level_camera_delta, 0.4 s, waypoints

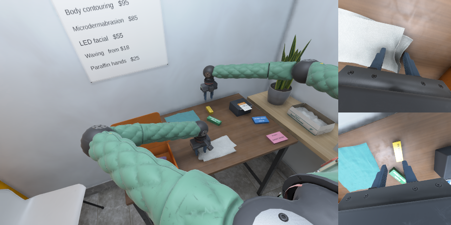R 214 716 999, 0 100 0, 97 0 25, 39. L 96 835 601, 2 100 1, -96 2 -30, 45. Base. Camera 856, -7 64 77, 99 12 0

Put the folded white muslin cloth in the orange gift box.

L499509500 B500500500
